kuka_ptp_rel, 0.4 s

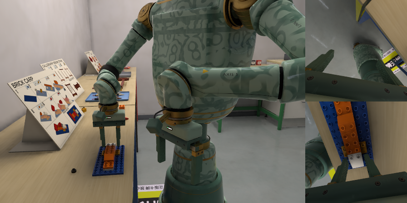R joints 36 26 -67 104 78 -115 45, 340 -97 40, 0 0 -100, 86 -51 0, 42. L joints 39 56 -63 121 90 -106 92, 336 256 107, 0 0 -100, 0 -100 0, 110. Torso joints 452. Base. Camera 678 628 410, -57 -78 -26, -80 59 -2

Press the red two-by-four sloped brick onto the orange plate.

R: PTP_REL {A1 -2.90, A2 10.93, A3 2.64, A4 12.98, A5 3.73, A6 -2.35, A7 22.17}
R: GRIP(80.8)
